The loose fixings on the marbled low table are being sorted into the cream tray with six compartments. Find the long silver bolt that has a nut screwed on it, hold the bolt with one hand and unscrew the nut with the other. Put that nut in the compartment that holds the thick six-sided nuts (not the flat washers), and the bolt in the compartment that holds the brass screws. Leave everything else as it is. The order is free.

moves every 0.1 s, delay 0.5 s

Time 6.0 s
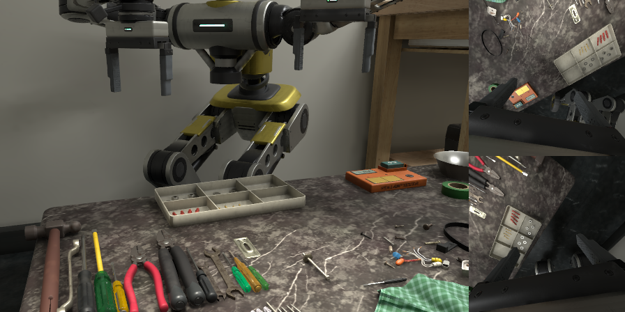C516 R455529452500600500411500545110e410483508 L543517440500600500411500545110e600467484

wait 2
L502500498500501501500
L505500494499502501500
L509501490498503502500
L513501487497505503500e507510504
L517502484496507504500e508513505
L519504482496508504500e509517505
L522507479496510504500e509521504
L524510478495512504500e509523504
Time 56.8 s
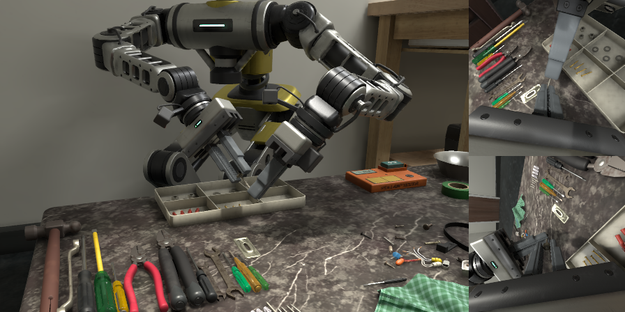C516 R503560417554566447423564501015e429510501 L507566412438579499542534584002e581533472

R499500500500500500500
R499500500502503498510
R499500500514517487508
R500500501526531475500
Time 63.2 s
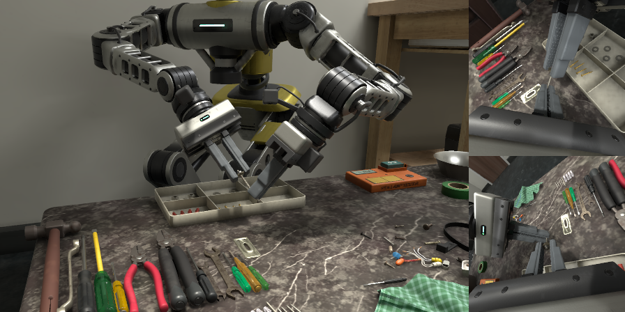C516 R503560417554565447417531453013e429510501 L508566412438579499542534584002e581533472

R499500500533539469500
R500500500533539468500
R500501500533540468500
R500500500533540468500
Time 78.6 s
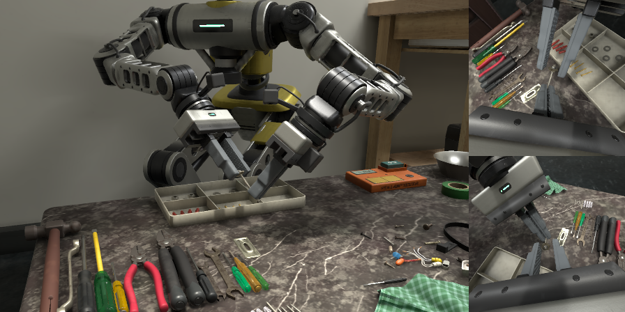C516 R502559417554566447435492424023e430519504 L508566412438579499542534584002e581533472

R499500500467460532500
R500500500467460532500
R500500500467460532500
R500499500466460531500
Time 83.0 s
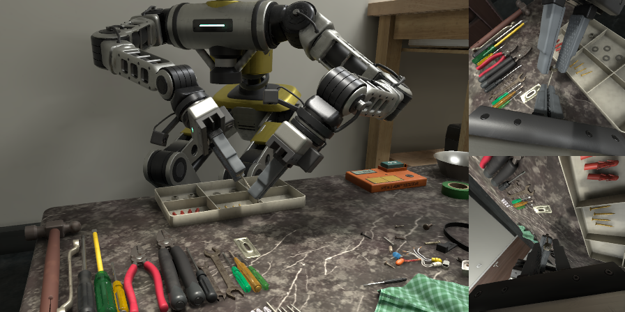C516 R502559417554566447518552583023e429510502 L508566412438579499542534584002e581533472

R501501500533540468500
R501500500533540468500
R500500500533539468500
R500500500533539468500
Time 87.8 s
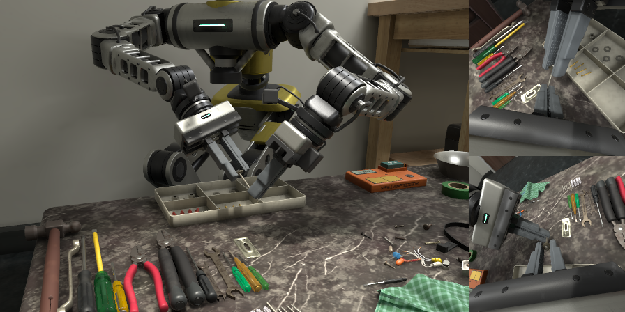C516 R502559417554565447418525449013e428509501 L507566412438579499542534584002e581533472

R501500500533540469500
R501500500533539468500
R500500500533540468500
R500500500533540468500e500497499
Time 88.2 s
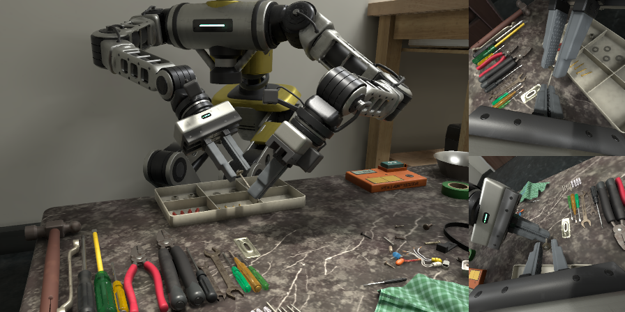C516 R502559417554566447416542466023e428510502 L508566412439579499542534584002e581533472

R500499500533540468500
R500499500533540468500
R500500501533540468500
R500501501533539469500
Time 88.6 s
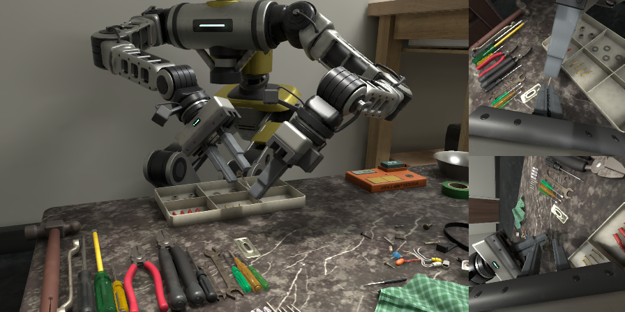C516 R502559417554566447447575539023e428510502 L508566412438579499542534584002e581533472

R500500500533539469500
R501500500533540468500
R501500500533540468500
R500500500533540468500
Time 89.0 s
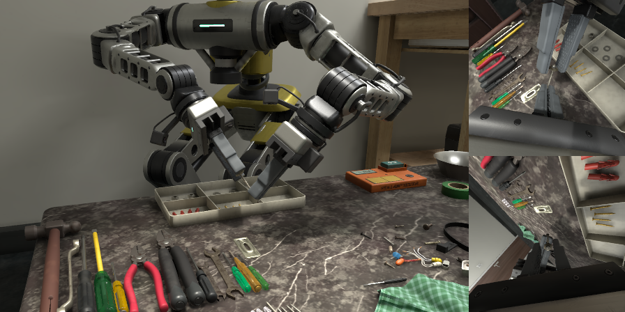C516 R502559417554565447518553583023e428510502 L508566412438579499542534584002e581533472

R499500500533540469500
R500500500533540469500
R500500500533540468500
R500500500533540468500
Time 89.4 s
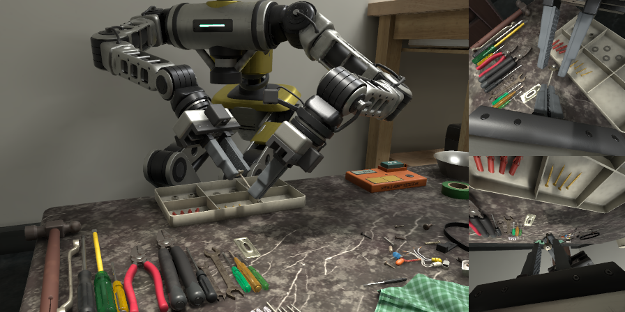C516 R502559417554565447575491565023e428511502 L508566412438579499542534584002e581533472

R500500500533540468500
R500500500533539468500
R500501500533539469500
R500500499534540469500
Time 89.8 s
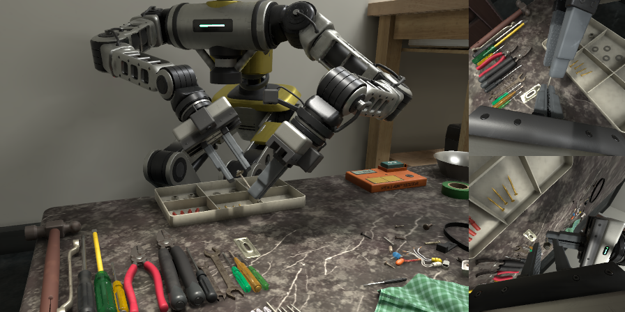C516 R502559417554566447577436498023e428512502 L508566412438579499542534584002e581533472

R501500500533540468500
R500500500533540468500
R499500500531537471500
R500499500520523481500
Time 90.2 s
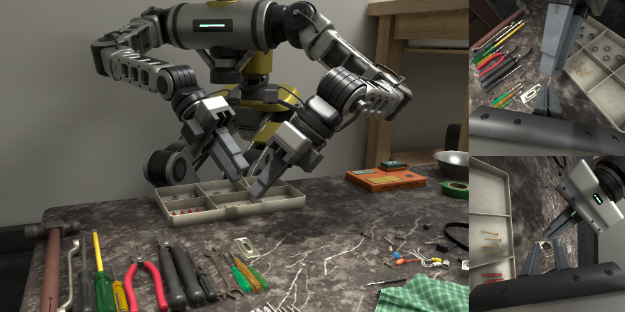C516 R502559417554565447521429433023e428515503 L508566412438579499542534584002e581533472

R500500500507509493500
R500500500
hold
R500500500498497502477
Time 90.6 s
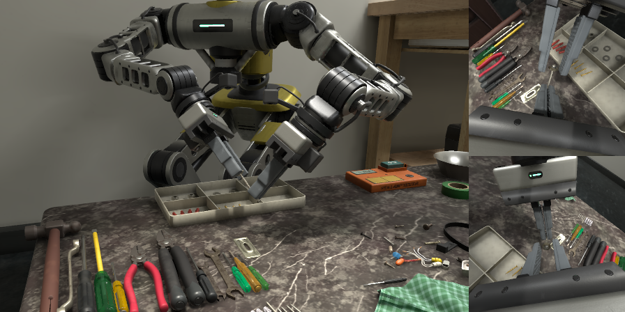C516 R502559417554565447450474417023e429517503 L508566412438579499542534584002e581533472

R500500500487483513500
R500500500474469525500
R500500500468462530500
R500500500467460531500
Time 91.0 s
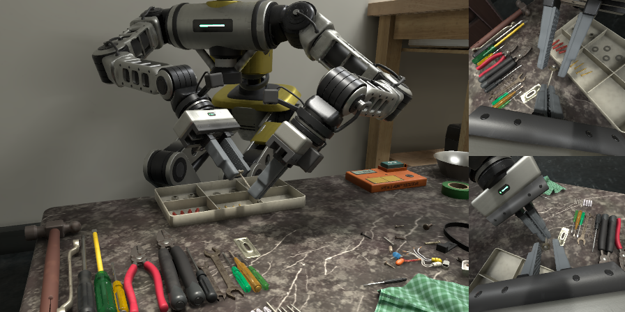C516 R502559417554566447436490424023e429518503 L508566412438579499542534584002e581533472

R500500499467460532500
R500500500466460532500
R500500500466460532500
R499500500467461531500
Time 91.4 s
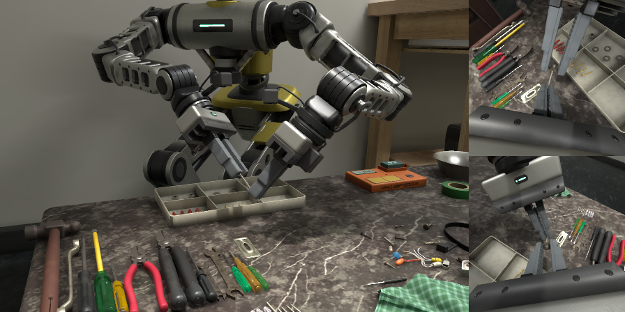C516 R502559417554566447468458415015e429516503 L508566412438579499542534584002e581533472

R499500500467461531500
R500500500467460532500
R500500500467460532500
R500500500467460532500
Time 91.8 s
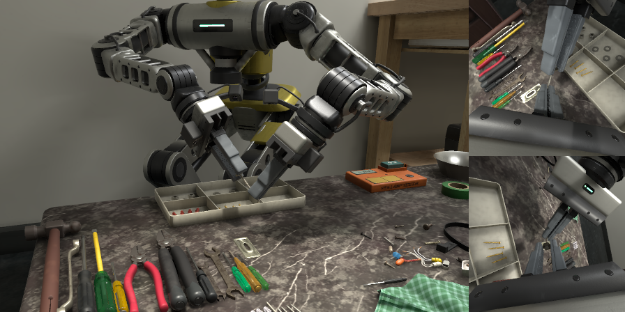C516 R502559417554565447541425449015e428514502 L508566412438579499542534584002e581533472

R499500500467460532500
R499500500467460532500
R499500500467461531500
R499500500467461531500
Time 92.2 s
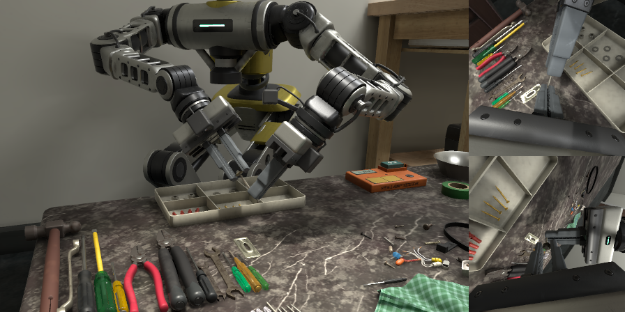C516 R502559417554566447583448520015e428512502 L508566412438579499542534584002e581533472

R499500500467460532500
R499500499467460532500
R499500499467460532500
R499500499467460532500
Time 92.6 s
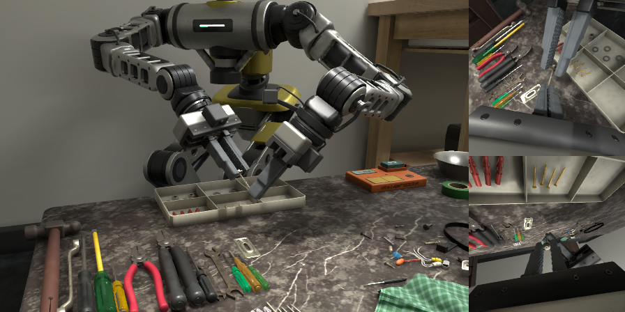C516 R502559417554566447563510577015e428511502 L507566412438579499542534584002e581533472

R499500500466461532500
R499500500466461532500
R499499499467460532500
R499500499468460532500
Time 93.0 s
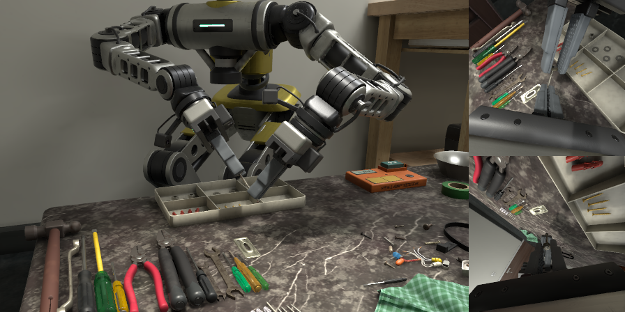C516 R502559417554566447496564576015e428510502 L507566412438579499542534584002e581533472

R499500499467461531500
R499500500469463529500
R499500500480477519500
R500500500492492508500
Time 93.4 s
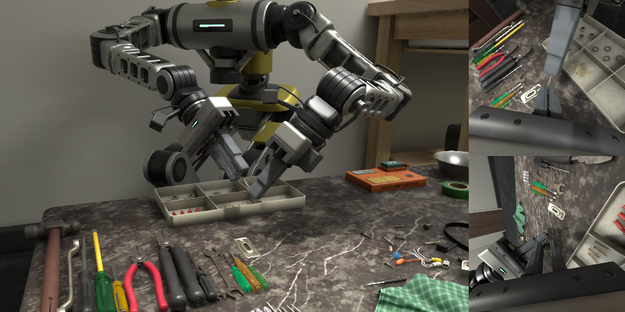C516 R502559417554565447432571518015e428509502 L507566412438579499542534584002e581533472

hold
R500499499500500500500
hold
hold
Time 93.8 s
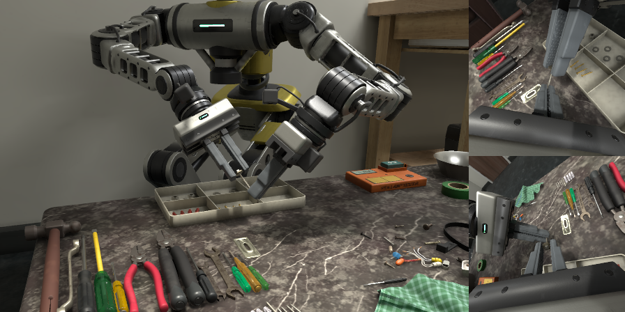C516 R502559417554566447418529451015e428509502 L507566412438579499542534584002e581533472

R499500500514516487510
R499500500527533474508
R500500500533540469500
R501500500533540468500
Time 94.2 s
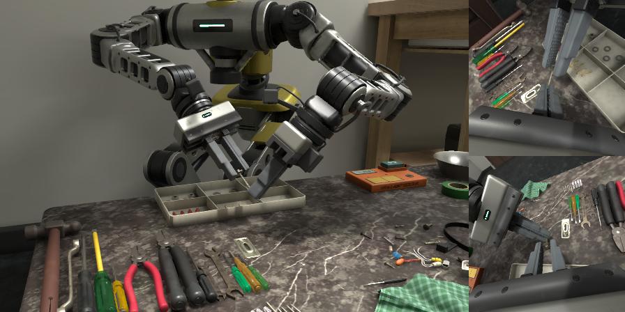C516 R502559417554566447418525448015e428509501 L508566412438579499542534584002e581533472

R501500500533540468500
R501500501533540468500e500500500
R501500500533539468500
R500500500533539469500
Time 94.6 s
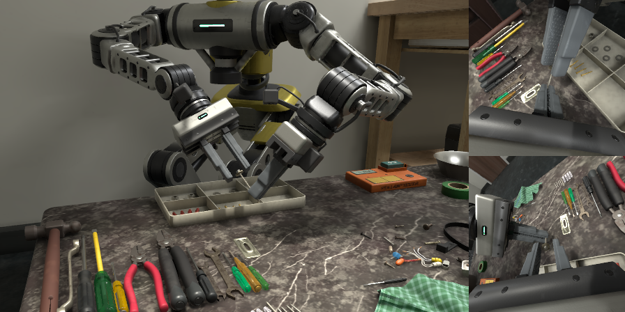C516 R502559417554566447417554484023e428509502 L508566412438579499542534584002e581533472

R500500500533540469500
R500500500533540469500
R500501500533540468500
R500501500533540468500
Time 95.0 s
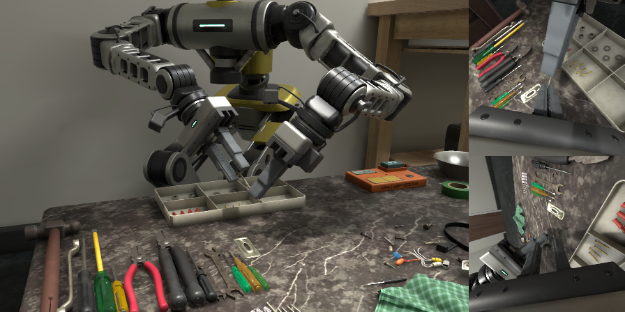C516 R502559417554566447462575555023e428510502 L508566412438579499542534584002e581533472

R500500500533540469500e499500501
R500500500533540469500
R500500500533540468500
R500500501533540468500
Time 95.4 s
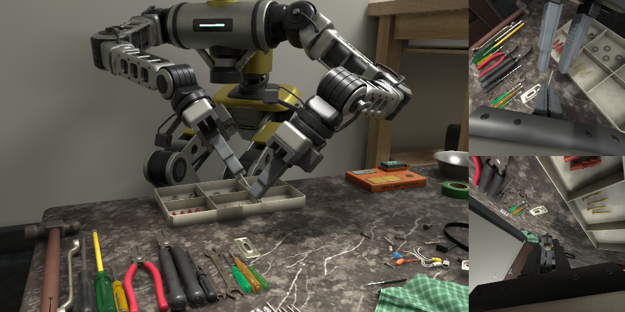C516 R502559417554566447535540585023e428511502 L508566412438579499542534584002e581533472

R500500500533540469500
R500500500533540469500
R500500500533540468500
R500500500533540468500e500502500
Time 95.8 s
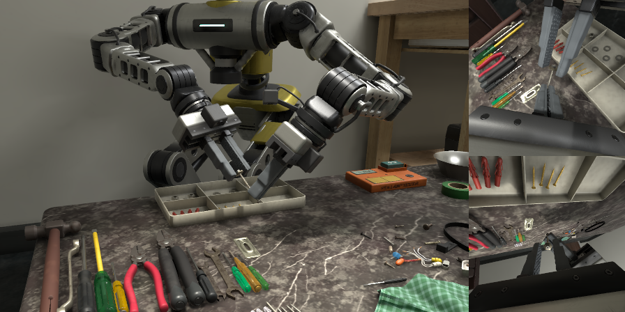C516 R502559417554566447582475552023e428512502 L508566412438579499542534584002e581533472

R500500500533540468500
R500500500533539469500
R500501500533539469500
R500500500533540469500
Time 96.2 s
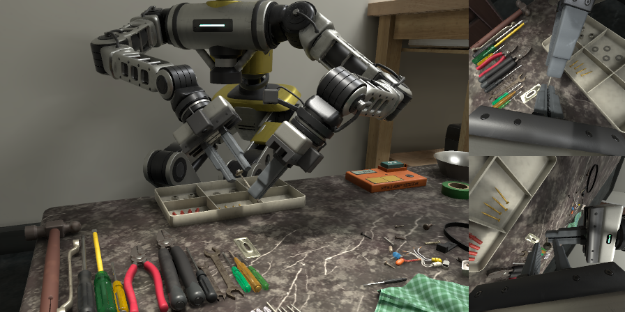C516 R502559417554566447567429480023e428514502 L508566412438579499542534584002e581533472

R500500500533540468500
R500500500531537470500
R500500500520524481500
hold
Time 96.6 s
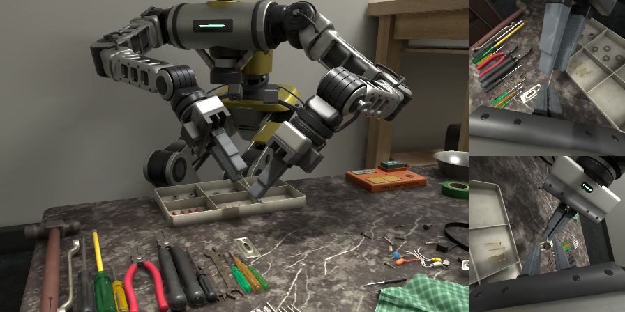C516 R502559417554566447503436423023e428515503 L508566412438579499542534584002e581533472

hold
hold
R500500500486484513477
R500500500473467526500
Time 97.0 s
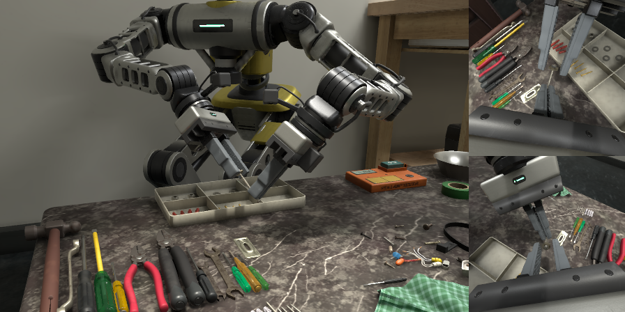C516 R502559417554566447440486421023e429518504 L508566412438579499542534584002e581533472

R500500500468461531500
R500500500467461531500
R500500500467460532500
R500500500467460532500
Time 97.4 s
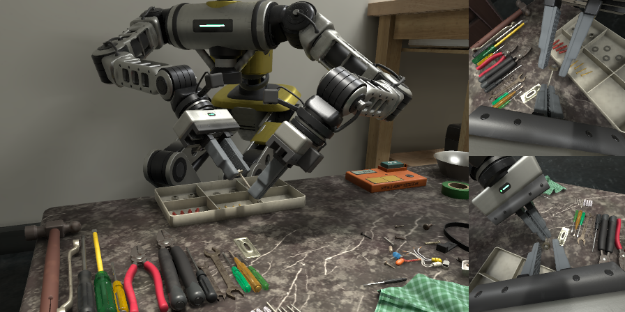C516 R502559417554566447439487422023e429517503 L508566412438579499542534584002e581533472

R500500500467460532500
R500500501467460532500
R500500501467460532500
R500500501467460531500
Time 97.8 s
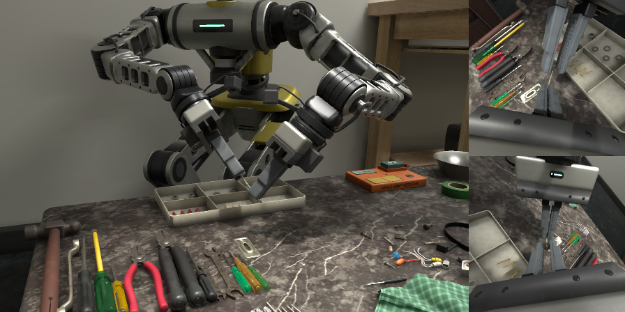C516 R502559417554565447505435424013e428515503 L508566412438579499542534584002e581533472

R500501500467460531500
R499501500467460532500
R499500500467460532500
R499500500467461532500
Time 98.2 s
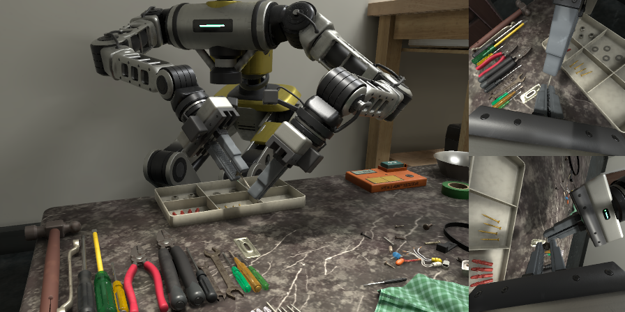C516 R502559417553566447569430483013e428513502 L508566412438579499542534584002e581533472

R499501500467461532500
R499501501467460532500
R499501500468460532500
R499500500467461532500
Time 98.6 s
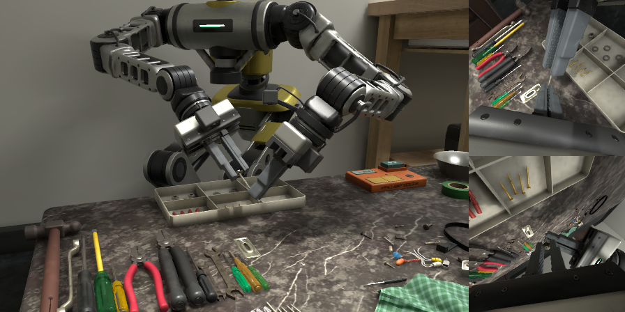C516 R502559417554565447581477554013e428511502 L507566412439579499542534584002e581533472

R499500500467461532500
R499500500467460532500
R499500500467460532500
R499500500467461532500
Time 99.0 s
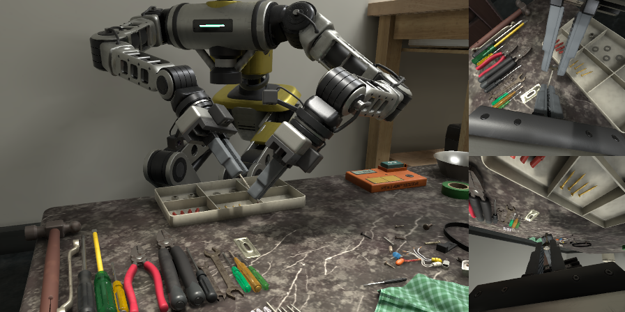C516 R502559417554565447533542585013e428510502 L507566412439579499542534584002e581533472

R499500500467461532500
R499500499467460532500
R499500499467460532500
R499500500469463530500
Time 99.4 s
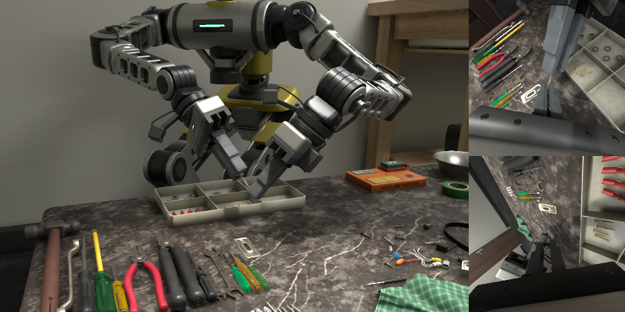C516 R502559417554565447460575552013e428510502 L507566412438579499542534584002e581533472

R499500500480477519500
hold
R500500500499499501500
hold
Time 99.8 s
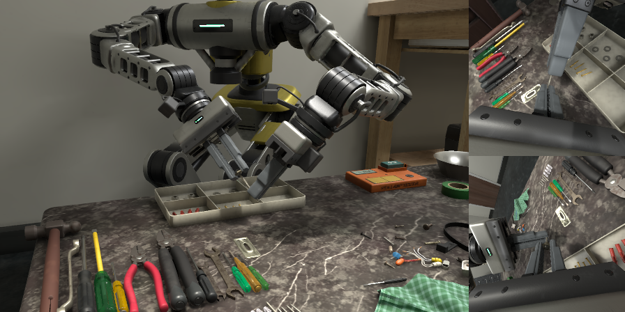C516 R502559417554566447417553480013e428509501 L507566412438579499542534584002e581533472

R500500500502503498510
R500500500514516487500
R500499500526531475500
R500500500532538470500
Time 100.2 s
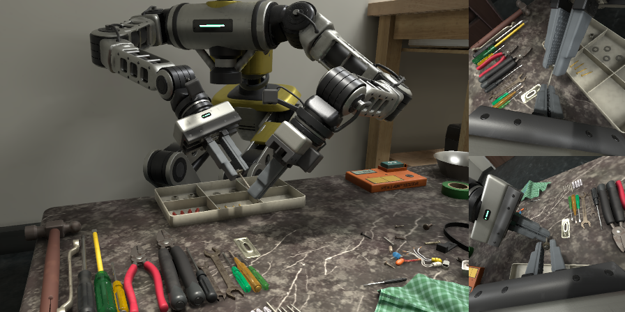C516 R502559417554565447418525448013e428509501 L507566412438579499542534584002e581533472

R500500500533539469500
R501500500533540468500
R501500500533540468500
R500500500533540468500e500499500
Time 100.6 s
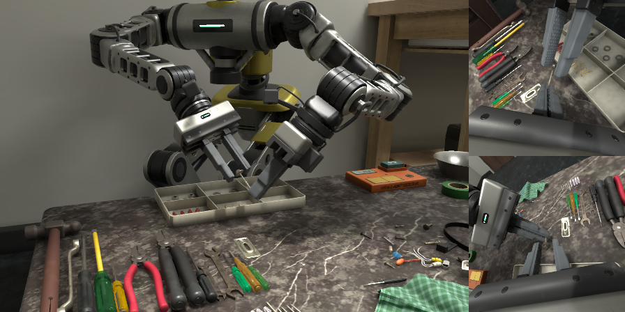C516 R502559417554566447416541466023e428509502 L508566412438579499542534584002e581533472

R500500500533540468500
R500499500533540469500
R500500501533540469500
R500500500533540468500
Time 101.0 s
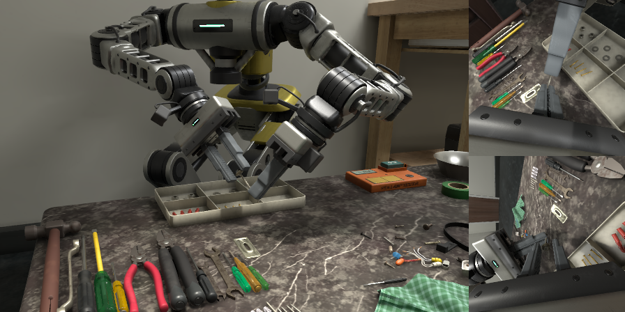C516 R502559417554566447446575538023e428510502 L508566412438579499542534584002e581533472

R500500500533540468500
R500500500533540468500
R500500500533539469500
R500501500533539469500
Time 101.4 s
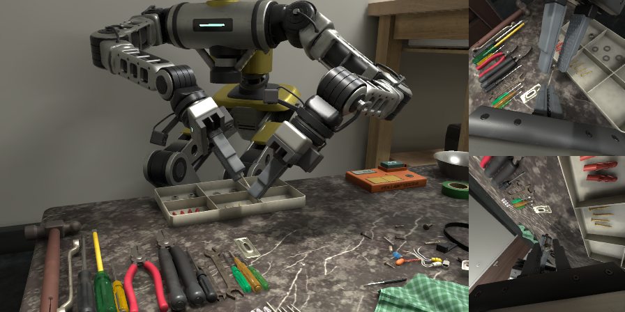C516 R502559417553566447517553583023e428510502 L508566412438579499542534584002e581533472

R500500500533540468500e499499500
R500500500533540468500
R499499499533540469500
R500500500533540469500
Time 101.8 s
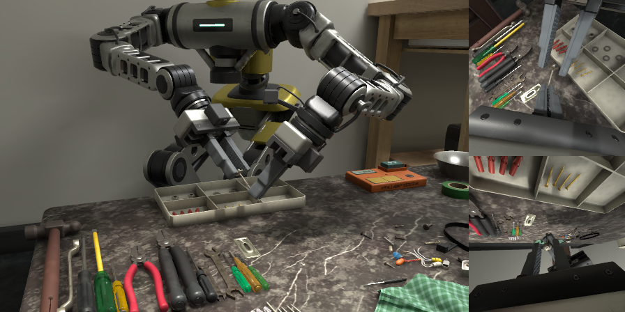C516 R502559418554566447575491565023e428511502 L508566412438579499542534584002e581533472

R501500500533540468500
R500500500533540468500
R500500500533540469500
R500500501533539469500
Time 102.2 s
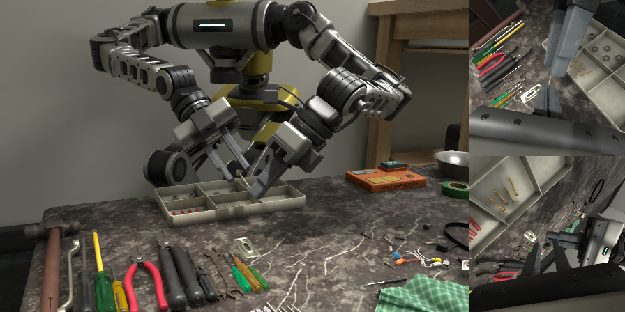C516 R502559417554565447577436499023e428512502 L508566412438579499542534584002e581533472

R500500500533540468500
R499500500533540468500
R500500500531537470500
R500500500520523481500
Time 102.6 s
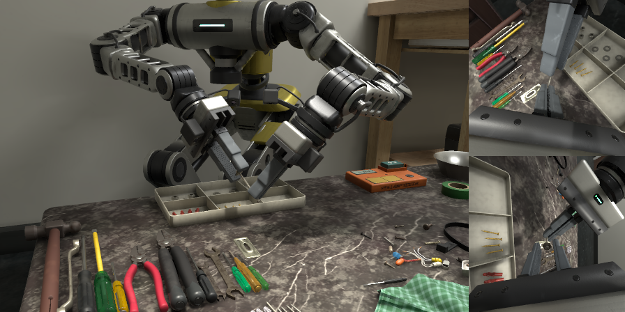C516 R502559417554565447521428434023e428514503 L508566412438579499542534584002e581533472

R500500500508509493500
hold
R501500500
R501500500497497503477
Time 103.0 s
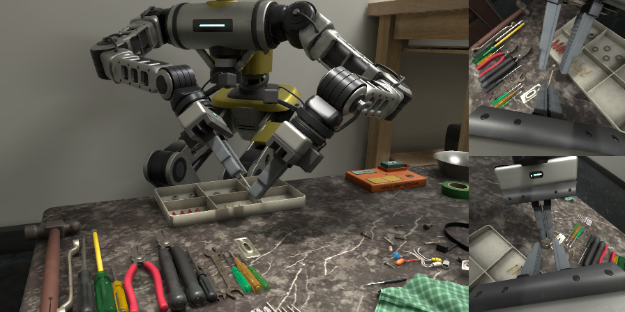C516 R502559418554566447450474417023e428517503 L508566412438579499542534584002e581533472

R500500500486483513500
R499500500474469524500
R499500500468462530500
R500500500467460532500
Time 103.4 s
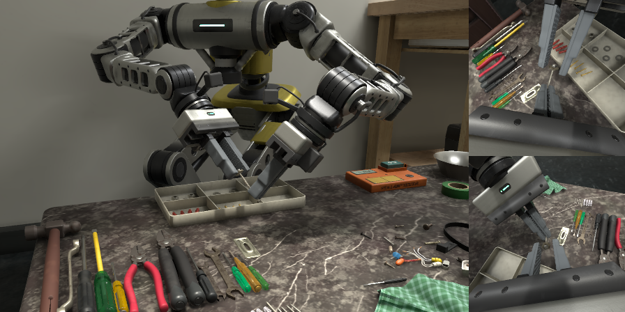C516 R502559417554566447437490423023e428517503 L508566412438579499542534584002e581533472

R500499500467460532500
R500499501467460532500
R499500501467460532500
R499500501467460531500
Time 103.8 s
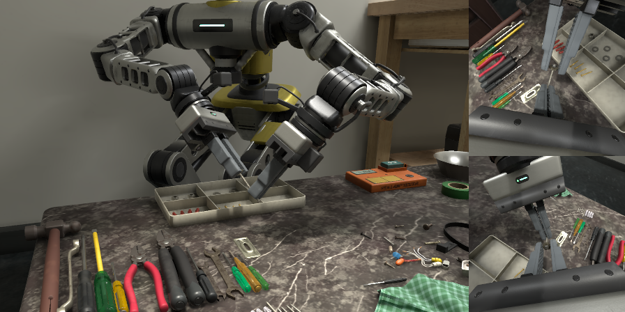C516 R502559417554565447468457415015e428515503 L508566412439579499542534584002e581533472

R499500501467460531500
R499500501467460532500
R499500500467460532500
R499500500467460532500
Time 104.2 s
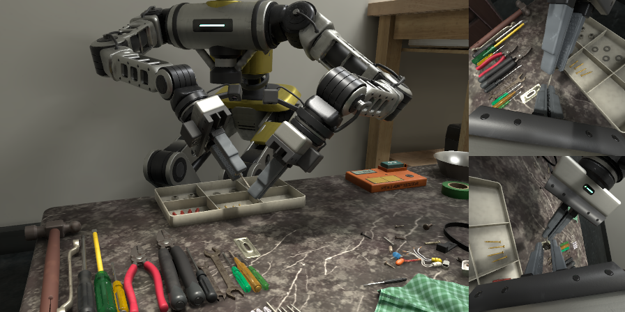C516 R502559417554566447542425449015e428513502 L507566412438579499542534584002e581533472

R499500501467460532500
R499500501467460532500
R499500501467460532500
R499500500467461532500
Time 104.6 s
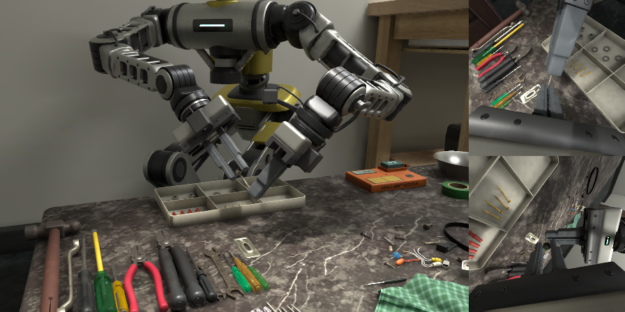C516 R502559418554565447583449521015e428511502 L507566412438579499542534584002e581533472

R498500500467461532500
R498499500467460532500
R498500501467460532500
R498500500467460532500
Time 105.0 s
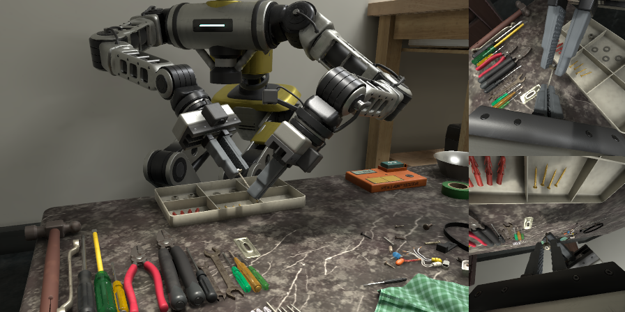C516 R502559418554565447562511577015e427510502 L507566412438579499542534584002e581533472

R498500500467460532500
R498499500467461532500
R498499500467461532500
R498499500467460532500
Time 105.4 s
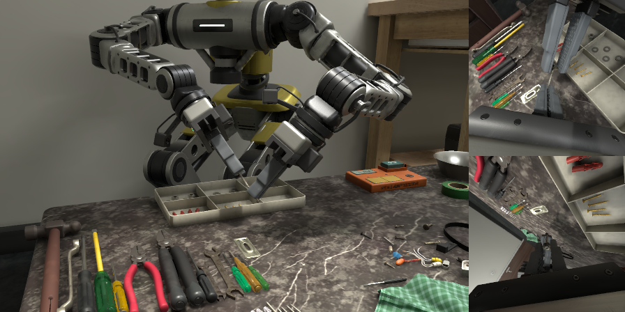C516 R502559418554565447495566575015e427509502 L507566412438579499542534584002e581533472

R498499500467460532500
R499499500469463530500
R499499500480477519500
hold
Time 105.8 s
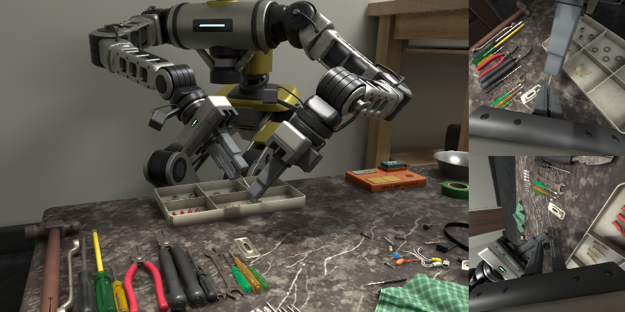C516 R502559418554565447431571517015e427509502 L507566412438579499542534584002e581533472

R499499501499499501500
hold
hold
R499499500514516487510
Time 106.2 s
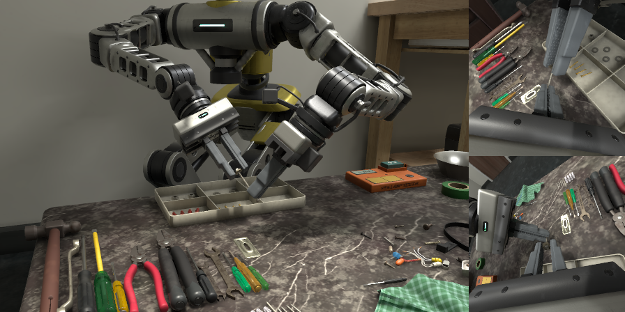C516 R502559418554566447418527450015e427508501 L507566412438579499542534584002e581533472

R499499500528533474508
R499499500533540468500
R500500500533540468500
R500500500533540468500e500500500
